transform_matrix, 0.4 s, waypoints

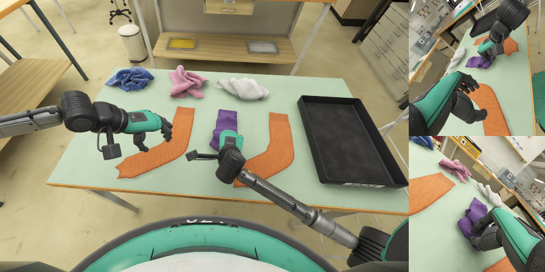R 397 -71 823, 22 -3 -97, 96 -16 22, 6, tips 14 34 125, 21 54 126, 4 56 125, -13 49 122, -28 55 109. L 352 144 932, 0 0 -100, -57 82 0, 54, tips 15 -12 124, 21 -81 126, 4 -81 125, -12 -81 121, -28 -83 109. Base. Head 0 54. Camera 92 0 1371, 54 0 -84, 0 -100 0
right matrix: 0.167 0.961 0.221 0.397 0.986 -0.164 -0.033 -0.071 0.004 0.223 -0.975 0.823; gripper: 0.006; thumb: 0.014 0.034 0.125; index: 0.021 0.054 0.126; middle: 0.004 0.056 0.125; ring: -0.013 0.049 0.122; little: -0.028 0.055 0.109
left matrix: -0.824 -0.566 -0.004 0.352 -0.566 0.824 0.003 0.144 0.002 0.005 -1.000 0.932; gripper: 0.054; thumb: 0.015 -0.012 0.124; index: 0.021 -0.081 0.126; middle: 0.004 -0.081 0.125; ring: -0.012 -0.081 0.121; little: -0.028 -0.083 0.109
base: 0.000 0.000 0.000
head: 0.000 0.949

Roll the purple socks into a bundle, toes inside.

right matrix: 0.154 0.965 0.212 0.401 0.988 -0.150 -0.036 -0.071 -0.003 0.215 -0.977 0.821; gripper: 0.000; thumb: 0.015 0.038 0.124; index: 0.021 0.048 0.125; middle: 0.004 0.048 0.125; ring: -0.013 0.047 0.122; little: -0.028 0.050 0.109
left matrix: -0.823 -0.569 -0.010 0.352 -0.569 0.823 0.001 0.143 0.007 0.006 -1.000 0.931; gripper: 0.053; thumb: 0.015 -0.013 0.124; ring: -0.012 -0.082 0.121; little: -0.028 -0.084 0.109
